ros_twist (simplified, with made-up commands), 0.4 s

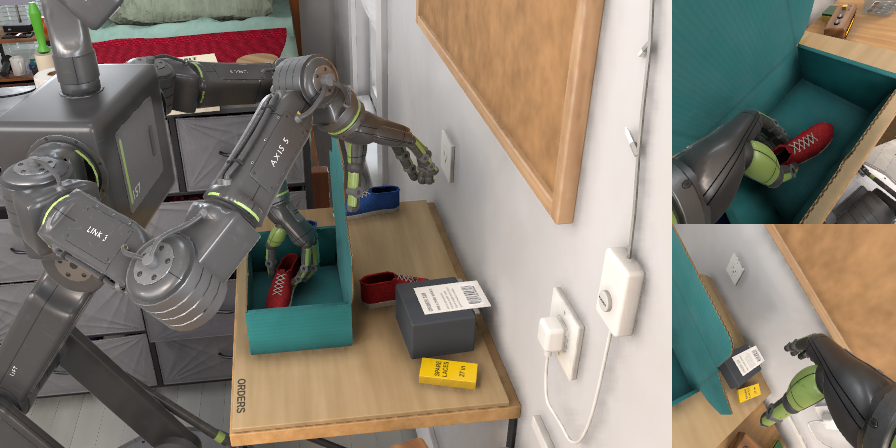R 515 -122 337, 14 -4 -99, 74 67 8, 96, tips 15 -12 123, 21 106 124, 4 106 125, -13 107 122, -28 104 102. L 314 57 53, -25 -22 -94, -95 22 20, 31, tips 16 -22 124, 21 -68 126, 4 -68 125, -12 -68 121, -28 -66 109. Base. Camera 574 -1062 836, -12 85 -51, 99 12 -4

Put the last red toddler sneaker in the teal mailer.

right_twist: {linear: {x: 0.000, y: 0.000, z: 0.000}, angular: {x: 0.00, y: 0.00, z: 0.00}}
right_gripper: {position: 0.096}
right_thumb: {thumb_x: 0.000, thumb_y: 0.000, thumb_z: 0.000}
right_index: {index_x: 0.000, index_y: 0.000, index_z: 0.000}
right_middle: {middle_x: 0.000, middle_y: 0.000, middle_z: 0.000}
right_ring: {ring_x: 0.000, ring_y: 0.000, ring_z: 0.000}
right_little: {little_x: 0.000, little_y: 0.000, little_z: 0.000}
left_twist: {linear: {x: 0.000, y: 0.000, z: 0.000}, angular: {x: 0.00, y: 0.00, z: 0.00}}
left_gripper: {position: 0.055}
left_thumb: {thumb_x: 0.000, thumb_y: 0.022, thumb_z: 0.000}
left_index: {index_x: 0.000, index_y: -0.029, index_z: 0.000}
left_middle: {middle_x: 0.000, middle_y: -0.027, middle_z: 0.000}
left_ring: {ring_x: 0.000, ring_y: -0.027, ring_z: 0.000}
left_little: {little_x: 0.000, little_y: -0.039, little_z: 0.000}
cmd_vel: {linear: {x: 0.000, y: 0.000}, angular: {z: 0.000}}
